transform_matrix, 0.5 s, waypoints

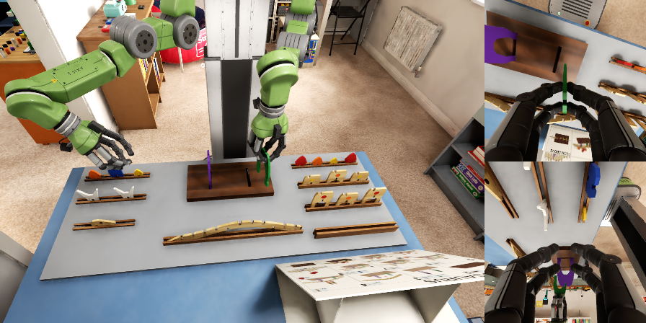R 451 -381 148, 0 57 -82, -100 0 0, 17, tips 18 -16 146, 18 16 146, -18 16 146, -18 -16 146. L 491 27 178, 0 0 -100, -26 97 0, 0, tips 18 7 146, 18 -9 146, -18 -8 146, -18 7 146. Base. Camera 987 -115 698, -67 10 -74, 11 99 4
right matrix: -0.001 -1.000 0.005 0.451 -0.821 0.003 0.570 -0.381 -0.570 -0.003 -0.821 0.148; gripper: 0.017; thumb: 0.018 -0.016 0.146; index: 0.018 0.016 0.146; middle: -0.018 0.016 0.146; ring: -0.018 -0.016 0.146
left matrix: -0.967 -0.256 0.003 0.491 -0.256 0.967 0.002 0.027 -0.003 0.001 -1.000 0.178; gripper: 0.000; thumb: 0.018 0.007 0.146; index: 0.018 -0.009 0.146; middle: -0.018 -0.008 0.146; ring: -0.018 0.007 0.146
base: 0.000 0.000 0.000

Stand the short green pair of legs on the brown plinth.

right matrix: -0.001 -1.000 0.005 0.451 -0.822 0.004 0.570 -0.381 -0.570 -0.004 -0.822 0.148; index: 0.018 0.016 0.147; middle: -0.018 0.016 0.147; ring: -0.018 -0.016 0.147
left matrix: -1.000 -0.005 -0.001 0.456 -0.005 1.000 -0.004 -0.009 0.001 -0.004 -1.000 0.152; thumb: 0.018 -0.019 0.130; index: 0.018 0.028 0.120; middle: -0.018 0.030 0.120; ring: -0.018 -0.029 0.120
